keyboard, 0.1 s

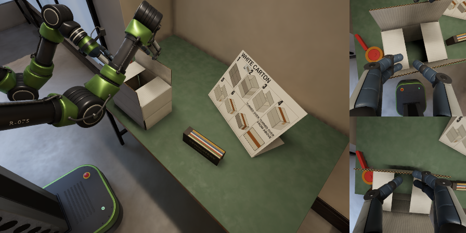R -101 538 723, 19 94 28, 83 0 -56, 20, tips 0 -19 146, 12 18 147, -12 19 147. L -260 540 665, 46 85 25, 49 -1 -87, 20, tips 0 19 145, 12 -18 146, -12 -19 147. Base. Camera 855, 0 81 58, 100 0 0

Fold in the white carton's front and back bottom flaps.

R> d2 f2 w17 q1 x1 L> a8 f2 s15 i1 e2 l2
